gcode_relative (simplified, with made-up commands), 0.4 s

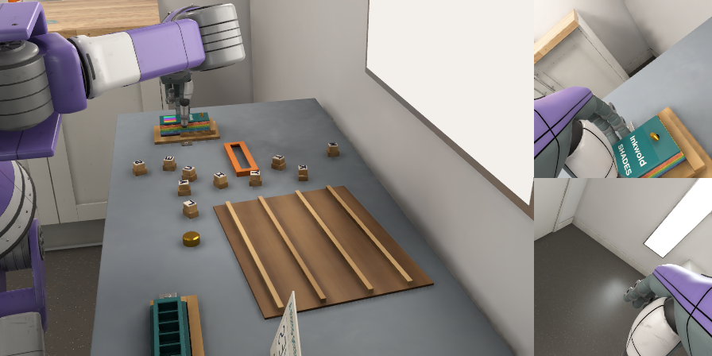R 355 -9 281, 0 0 -100, 100 0 0, 96, tips 15 -12 123, 21 106 124, 4 106 125, -13 107 122. L -460 424 43, -1 -3 -100, 100 0 -1, 46, tips 15 -16 124, 24 -77 125, 6 -77 125, -10 -42 57. Base. Camera 904 380 532, -89 15 -43, 18 98 -3

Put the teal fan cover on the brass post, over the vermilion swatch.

T2 G91 G1 X-0.7 Y0.0 Z3.9 A0.0 B0.0 C0.0 S49.3
T2 M100 (thumb) -1.0 8.2 1.0
T2 M100 (index) 0.0 -4.9 0.5
T2 M100 (middle) 0.1 -4.8 1.0
